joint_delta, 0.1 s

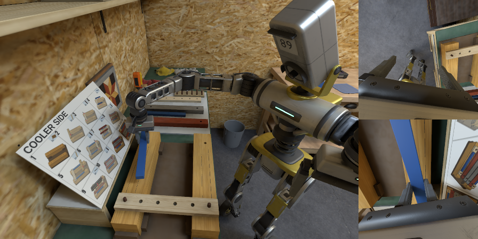R joints 92 41 -88 61 90 -94 -43, 562 -325 178, 0 0 -100, 89 -45 0, 29. L joints 136 53 -104 98 -59 109 -106, 387 263 389, 0 0 -100, 46 -89 -1, 110. Torso joints 465. Base. Camera 729 268 737, -41 -69 -60, -85 52 -1

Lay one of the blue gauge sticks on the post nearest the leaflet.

R495441503416493506545486 L501500500501501500501500 B500500500
